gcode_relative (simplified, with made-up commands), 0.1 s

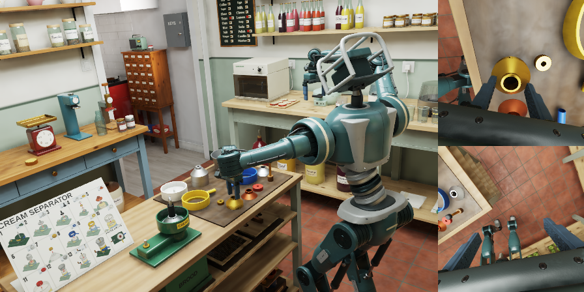R 476 -203 397, 0 0 -100, 0 -100 0, 110. L 372 388 68, 1 -1 -100, 100 4 1, 50. Base. Camera -955 1119 870, 83 -43 -35, -49 -87 -10

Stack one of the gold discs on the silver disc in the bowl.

T2 G91 G1 X0.0 Y0.2 Z-2.4
